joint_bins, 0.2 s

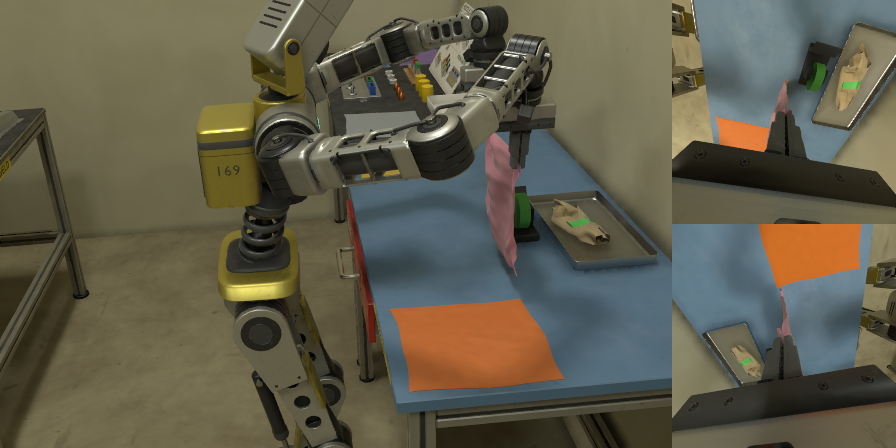R joints 108 38 -86 87 107 -101 -38, 473 -164 1163, 0 10 -99, -100 1 0, 2. L joints 105 21 -81 79 104 -101 -28, 475 55 1164, 0 -10 -99, 100 0 0, 2. Torso joints 460. Base. Camera 67 -1479 1713, 4 90 -44, 100 -7 -6

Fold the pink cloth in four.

128 128 128 128 128 128 128 0 128 128 128 128 128 128 128 0 128 128 128 128
